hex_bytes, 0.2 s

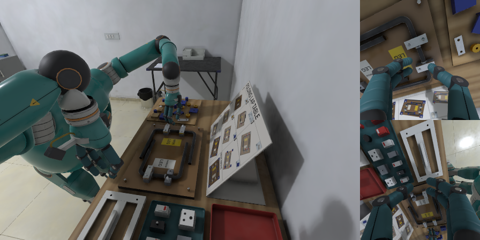R -190 325 288, 0 100 0, -90 0 43, 26, tips 0 -22 145, 12 21 147, -12 20 147. L -43 462 710, 0 100 0, 56 0 83, 31, tips 0 25 146, 12 -23 147, -12 -23 146. Base. Camera 563, -2 55 83, 100 4 0

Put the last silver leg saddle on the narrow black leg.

800800800800800800CBE80080080080080080080080080088BA4E80580E7F5593C17800800800800800800800800800800800800
